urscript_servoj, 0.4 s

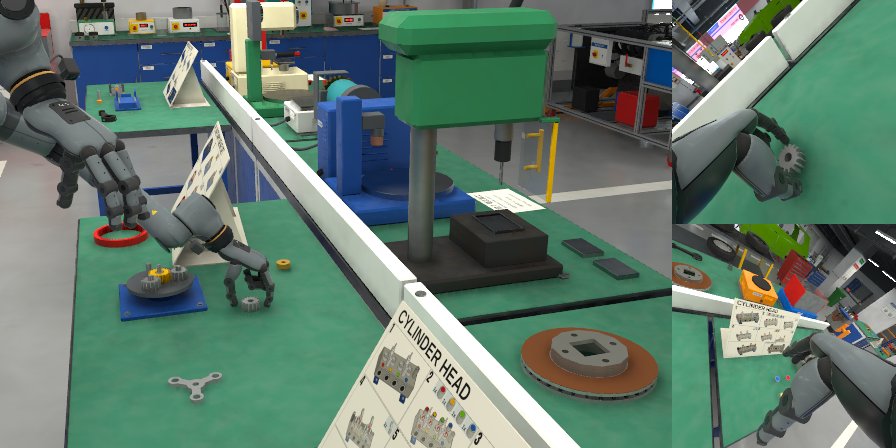R joints 84 104 -58 119 -97 88 -114, 480 -295 1256, 0 0 -100, 87 -50 0, 96, tips 17 -13 122, 29 106 123, 6 107 125, -18 107 121. L joints 27 60 -57 94 24 -42 64, 601 304 840, 0 -1 -100, -100 -6 0, 34, tips 17 -11 124, 27 -81 125, 6 -43 75, -13 -40 66. Torso joints 742. Base. Camera 756 -1211 1559, 2 94 -34, 100 -2 -1
servoj([1.4622, 1.8133, -1.0124, 2.0761, -1.6961, 1.5295, -1.9934]) # right
rq_move(0) # right
set_thumb([0.017, -0.013, 0.122]) # right
set_index([0.029, 0.106, 0.123]) # right
set_middle([0.006, 0.107, 0.125]) # right
set_ring([-0.018, 0.107, 0.121]) # right
servoj([0.4628, 1.0514, -0.9906, 1.6388, 0.4238, -0.7395, 1.1120]) # left
rq_move(164) # left
set_thumb([0.017, -0.011, 0.124]) # left
set_index([0.027, -0.081, 0.125]) # left
set_middle([0.006, -0.043, 0.075]) # left
set_ring([-0.013, -0.040, 0.066]) # left
set_torso([0.742])
set_base([0.000, 0.000, 0.0000])

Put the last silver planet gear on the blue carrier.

rq_move(186) # left
set_thumb([0.017, -0.017, 0.124]) # left
set_index([0.026, -0.076, 0.125]) # left
set_middle([0.006, -0.044, 0.074]) # left
set_base([0.000, 0.000, -0.0003])
